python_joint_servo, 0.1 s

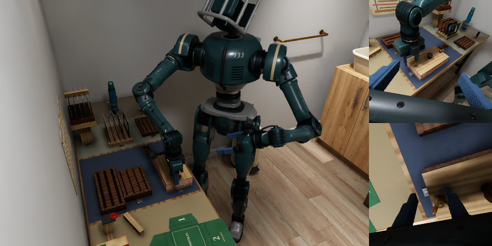R joints 68 20 -90 74 72 -77 -76, 506 -89 75, 0 -1 -100, -75 -66 1, 50. L joints 27 37 -22 103 -77 79 -63, 433 106 264, -4 -91 -42, -100 7 -5, 110. Torso joints 493. Base. Camera 1362 323 980, -77 -33 -55, -38 92 -1
right.servo_j([1.188, 0.352, -1.576, 1.286, 1.256, -1.349, -1.324])
right.gripper.move(0.050)
left.servo_j([0.471, 0.645, -0.376, 1.791, -1.341, 1.380, -1.095])
left.gripper.move(0.110)
torso.move(0.493)
base.move(0.000, 0.000, 0.000)

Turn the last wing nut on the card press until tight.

right.servo_j([1.186, 0.349, -1.578, 1.300, 1.252, -1.353, -1.295])
left.servo_j([0.470, 0.646, -0.376, 1.792, -1.341, 1.380, -1.095])
